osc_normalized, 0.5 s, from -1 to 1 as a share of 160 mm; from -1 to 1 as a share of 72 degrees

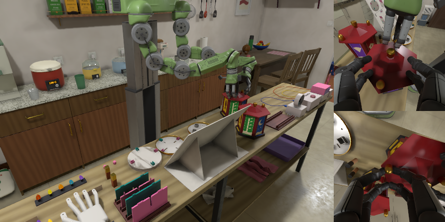R 524 144 171, 17 1 -98, -4 100 0, 10, tips 18 -13 146, 18 12 146, -18 4 142, -18 -6 143. L 521 250 180, 5 -82 -57, -100 -6 0, 80, tips 19 48 147, 18 -48 146, -18 -47 147, -18 49 146. Base. Camera 929 -1106 709, -53 71 -46, 80 60 0

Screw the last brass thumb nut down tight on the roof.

[-0.061, -0.090, -0.001, 0.000, 0.003, -0.838, 1.00, 0.004, -0.008, 0.007, -0.006, 0.018, 0.012, 0.000, 0.013, 0.010, 0.000, -0.013, 0.010, 0.000, 0.000, 0.000, 0.000, 0.000, 0.000, -0.27, 0.000, 0.000, 0.000, 0.000, 0.000, 0.000, 0.000, 0.000, 0.000, 0.000, -0.006, 0.005, 0.000, 0.000, 0.000]
